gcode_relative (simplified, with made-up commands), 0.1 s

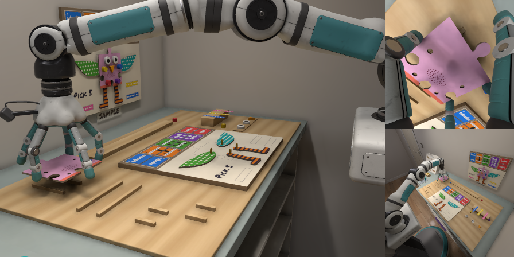R 728 328 61, 0 0 -100, 0 -100 0, 127, tips 0 -74 147, 95 -31 143, 40 57 147, -42 58 147, -96 -31 142. Base. Camera 174 867 336, 40 -88 -27, -91 -42 0

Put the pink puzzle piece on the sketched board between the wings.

G91 G1 X-7.0 Y-10.6 Z3.5 A0.0 B0.0 C0.0 S112.6
M100 (index) -1.8 0.4 0.3
M100 (middle) 1.0 0.3 -1.1
M100 (little) 1.5 -0.2 0.4
